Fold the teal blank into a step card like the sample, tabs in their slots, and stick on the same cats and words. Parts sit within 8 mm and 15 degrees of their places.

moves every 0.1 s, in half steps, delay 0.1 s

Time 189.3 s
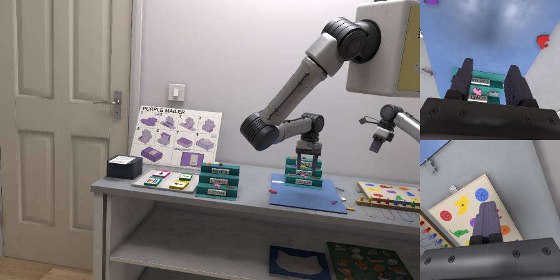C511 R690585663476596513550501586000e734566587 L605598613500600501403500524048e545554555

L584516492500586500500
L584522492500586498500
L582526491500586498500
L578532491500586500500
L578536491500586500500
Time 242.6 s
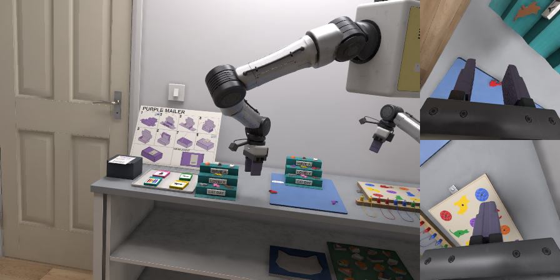C511 R690585663476596513550501586000e734566587 L555601594498600500483500599042e515522534

L624500508500588498500
L624500508500588500500e529542579
L624500508500588500500
L626502506498588498500
L625506504498586498500
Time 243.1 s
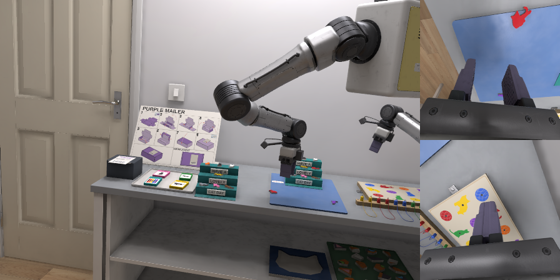C511 R690585663476596513550501586000e734566587 L588601596499600501560500580042e524534555

L623516499500588500500
L620526495500588500500
L619536491498588500500
L609542487498582500500
L582546489500562498500
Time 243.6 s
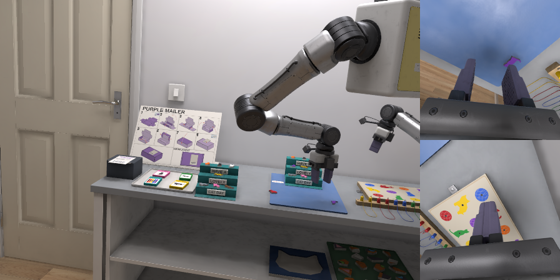C511 R690585663476596513550501586000e734566587 L617607595499600500598500519042e540542575

L553546493500540498500
L523530495498520500500
L506510499
hold
hold
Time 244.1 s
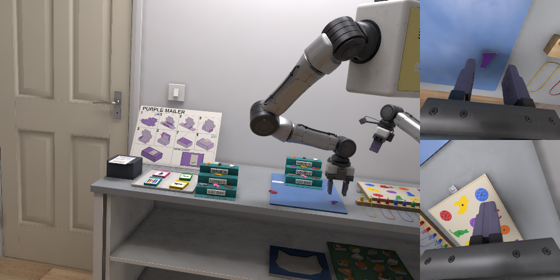C511 R690585663476596513550501586000e734566587 L630616593500600500599500485042e552547583

L500514500500498500497
L500528502500496500496
L500534502
L502532502502498498500
L500526502
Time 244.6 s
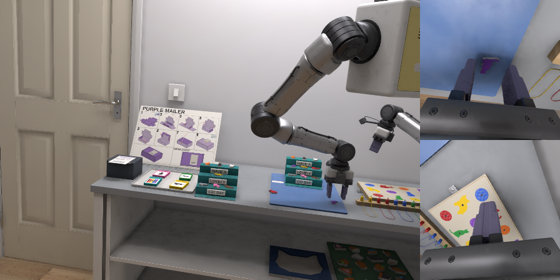C511 R690585663476596513550501586000e734566587 L630621594500600500599500487038e554549582

L500518500
hold
L500502500
hold
hold
L500500500500500500497
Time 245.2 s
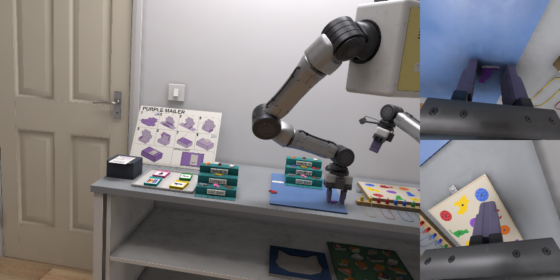C511 R690585663476596513550501586000e734566587 L630624594500600501599500487038e554549581

L500500500500500500496
hold
hold
L500500500500500500497
hold
L500500500500500500497
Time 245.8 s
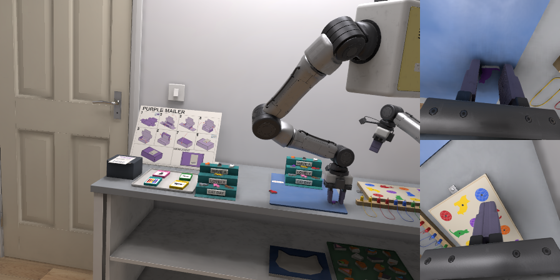C511 R690585663476596513550501586000e734566587 L630624594500600501599500487031e554549581

hold
L500500500500500500497
hold
L500500500500500500497
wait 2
L500500500500500500496
L500500500500500500509
hold
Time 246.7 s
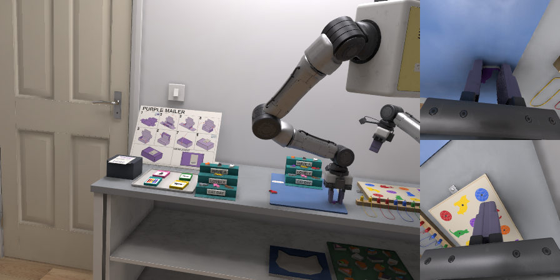C511 R690585663476596513550501586000e734566587 L630624594500600501599500487025e554549581

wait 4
L500484500
L500468500
L492450501500496500500
L477444503498488500500
L442454508500462500500
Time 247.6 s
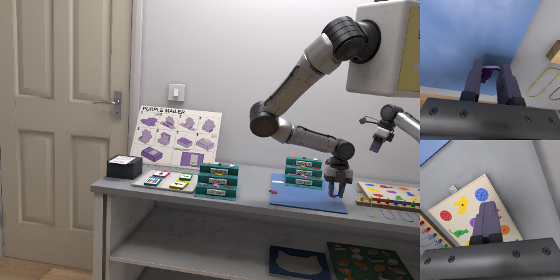C511 R690585663476596513550501586000e734566587 L629616594501600501599499489025e552547582

L406470511500432500500
L386482506500418500500
L383486501500416500500
L385490496500416502500
L386492490500416502500
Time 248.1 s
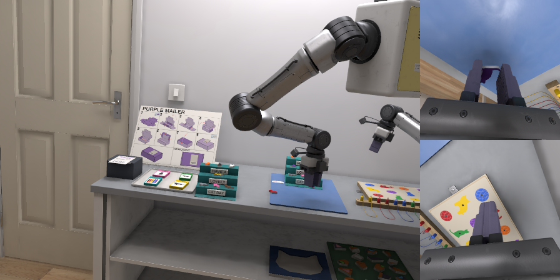C511 R690585663476596513550501586000e734566587 L603609596500600501586499551025e533540566

L385494482502416500500
L384496479502418500500
L385496482500418502500
L386494490500416502500
L385494502500416500500
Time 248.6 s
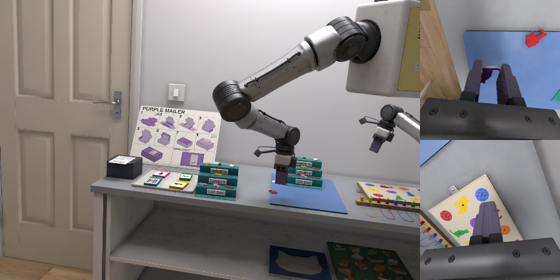C511 R690585663476596513550501586000e734566587 L570608591499600501518500598025e518528537

L385492512500418500500
L388492522500416502500
L391490531500418502500
L390490535500418500500
L390490537500418500500
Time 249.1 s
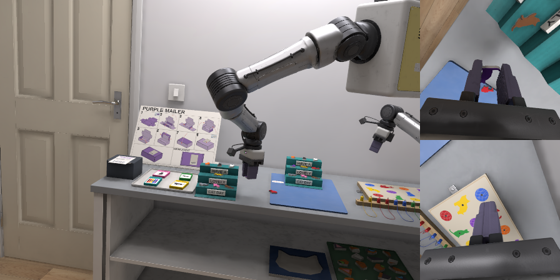C511 R690585663476596513550501586000e734566587 L540605597499600499445500583025e514520531

L390490535498416502500
L392490535498416502500e495494518
L392490535500416502500e497496524
L396492534500422500500e498500528
L420508525500440500500
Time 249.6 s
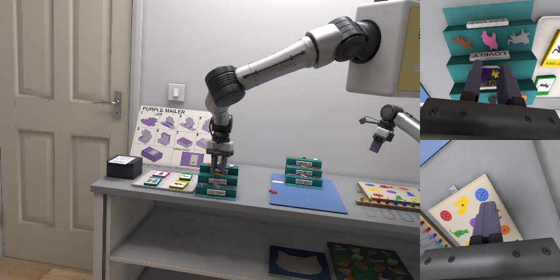C511 R690585663476596513550501586000e734566587 L513603606499600497404500528025e513519534

L449520517500462502500
L479518507500482502500
L494508501
hold
hold
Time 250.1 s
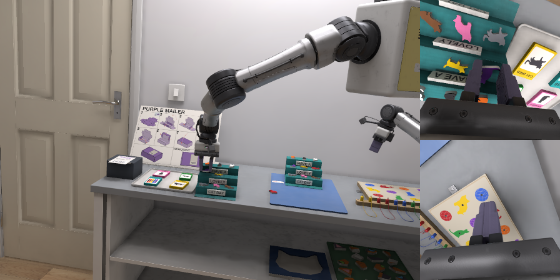C511 R690585663476596513550501586000e734566587 L504606609500600497400500504025e514521539

L501506506500504500500
L503514510498506500500
L502518512498506500500
L501518508
L500516502
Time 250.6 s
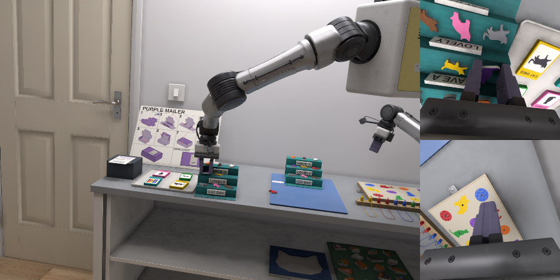C511 R690585663476596513550501586000e734566587 L504609611500600496400500507025e516523542

L500514500
L500508500
L500504500500502500509
hold
hold
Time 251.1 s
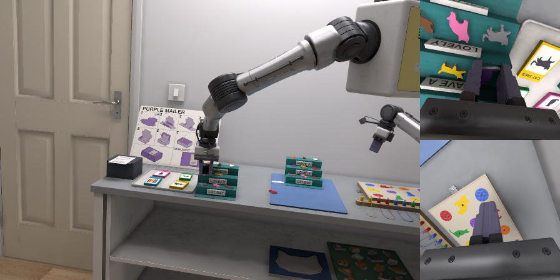C511 R690585663476596513550501586000e734566587 L504611611500600496400500508025e516524543

hold
hold
hold
hold
L500502498500500500507
hold
L500504500
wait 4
L500500500
hold
hold
hold
L500500500500500500510
L500500500500500500505
hold
hold
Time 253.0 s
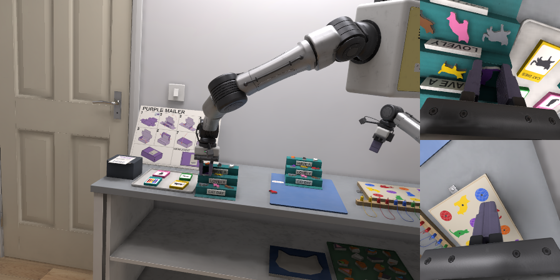C511 R690585663476596513550501586000e734566587 L504611611500600496400500508030e516524543

L500496500
L500484500
L502468498500498500519
L509452495500494500500
L526454486500480500500
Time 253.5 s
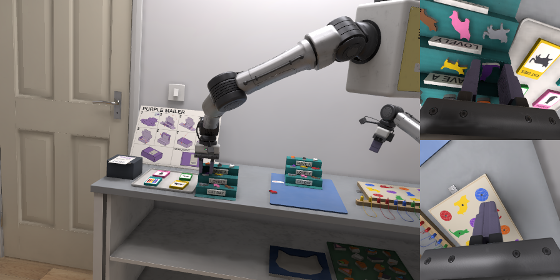C511 R690585663476596513550501586000e734566587 L504607611500600496400500508030e515523541

L557476466502452500500
L582502449502428500500
L593514441500418500500
L593516445500416500500
L592514448502414500500
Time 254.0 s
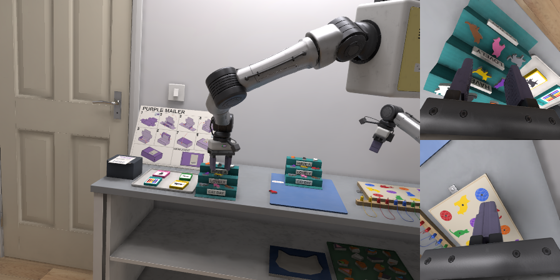C511 R690585663476596513550501586000e734566587 L522603600501600497411499455049e515521527

L594514463502414500500
L598514490500416500500e521536497
L598514524500416500500
L587510557502416500500
L577508572500414500500
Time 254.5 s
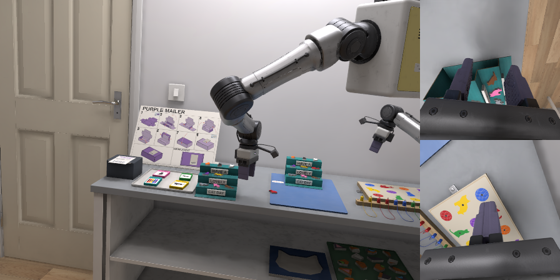C511 R690585663476596513550501586000e734566587 L545606596501600499460500408049e520528525

L572506577500416500500
L577510570500416502500
L588518547500416502500e568568544
L587528525500424502500e569560528
L565538509500446500500
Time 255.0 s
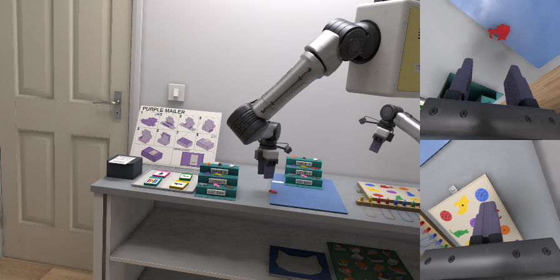C511 R690585663476596513550501586000e734566587 L569610614500600500542500409049e539551540

L538536503500468500500
L514520500
hold
hold
hold
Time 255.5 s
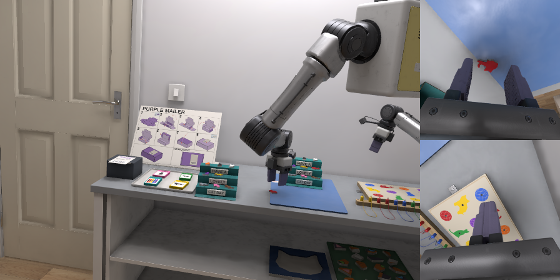C511 R690585663476596513550501586000e734566587 L576616614500600500560500420049e544555540

L500514500
L498528502502500500500
L500534502
L500532502
L500526502500498500500
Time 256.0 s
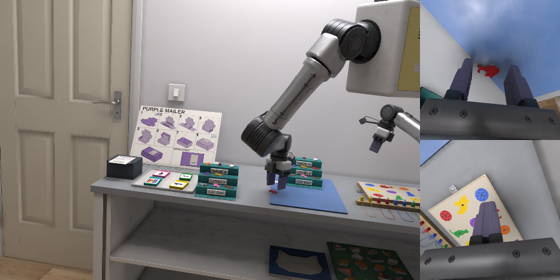C511 R690585663476596513550501586000e734566587 L576621614500600500560500420049e546557540

L500518500500498500497
hold
L500502500500500500496
hold
L500500500500500500497
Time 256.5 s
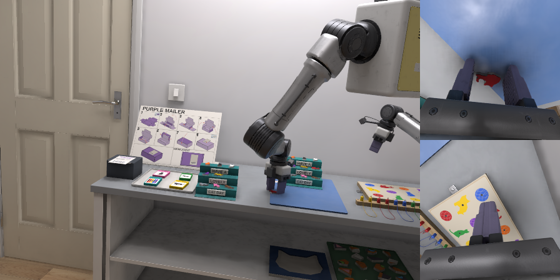C511 R690585663476596513550501586000e734566587 L576624614500600500561500420045e547557541

hold
L498500500500500500497
L500500500
L500500500500500500497
hold
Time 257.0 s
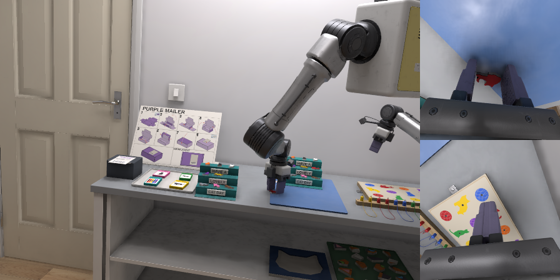C511 R690585663476596513550501586000e734566587 L576624615500600500561500420039e547557541

hold
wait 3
L500484500
L500468498500502500500
L495450493500504500500e475484494
L490444486500512500500e465476489
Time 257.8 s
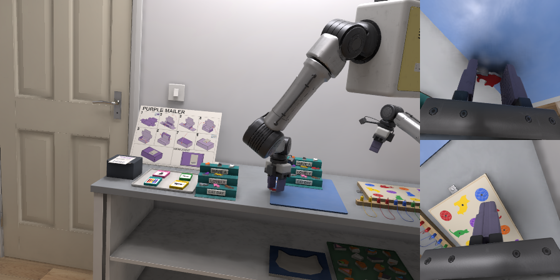C511 R690585663476596513550501586000e734566587 L576620614500600500560500420037e545556540

L476452470500540500500e450464479
L464470453500570498500e438450469
L451480449500584498500e434440468
L441480457500586500500e437436473
L435482475498586500500e444438484
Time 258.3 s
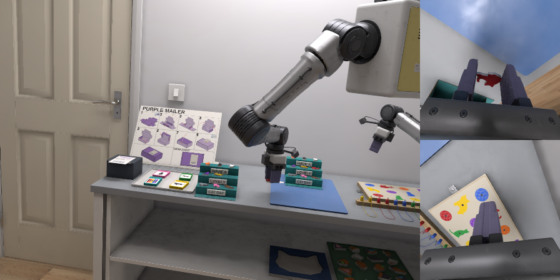C511 R690585663476596513550501586000e734566587 L568611605501600501520500402037e533546534

L429484486498586498500e450440493
L425484499498588498500
L426484508498588500500
L428484512498588500500
L426486512498586500500
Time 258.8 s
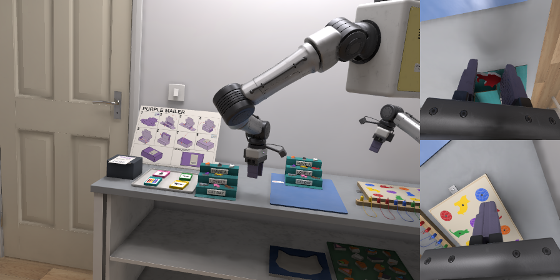C511 R690585663476596513550501586000e734566587 L548606603501600498438499422037e519529533

L426486510498586500500
L430488510500584500500
L444502508500564500500
L463518505500542500500
L484518502498520500500
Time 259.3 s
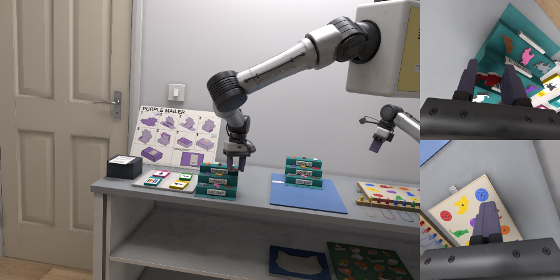C511 R690585663476596513550501586000e734566587 L531603605500600497403499475037e515522534

L496506501500506500500
hold
hold
L500508502
L501516504498498502500
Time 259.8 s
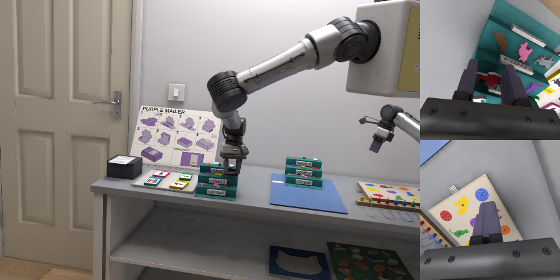C511 R690585663476596513550501586000e734566587 L529606605500600497401499484037e515523535

L501520504
L502520502
L500518500
L500514500
hold
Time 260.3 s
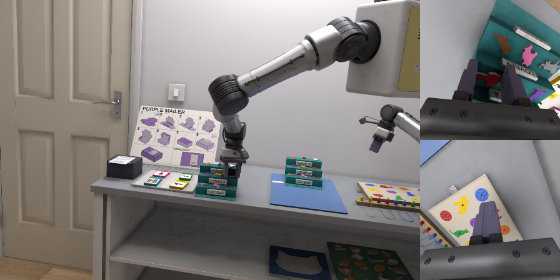C511 R690585663476596513550501586000e734566587 L529610606499600496401499483037e517525537

hold
hold
L500500500
hold
hold
hold
L500500500500500500505
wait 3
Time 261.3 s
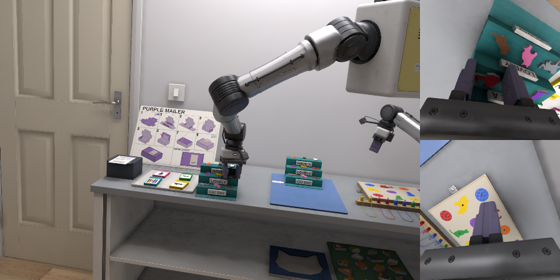C511 R690585663476596513550501586000e734566587 L529611606499600496401499483042e517526537

L500496500
L500482500
L500466500
L498452500
L497440493500504500540
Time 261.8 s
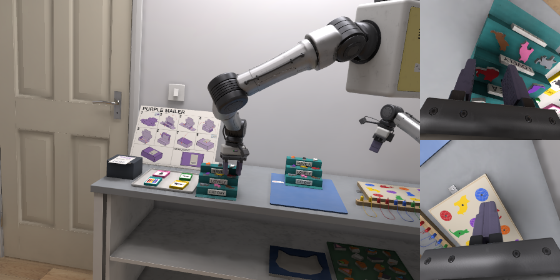C511 R690585663476596513550501586000e734566587 L529604606499600496401499483042e515523536

L491426480500512500540
L481422463502518498540
L472434443502522498540
L468450429502522498539
L465460420502522498500
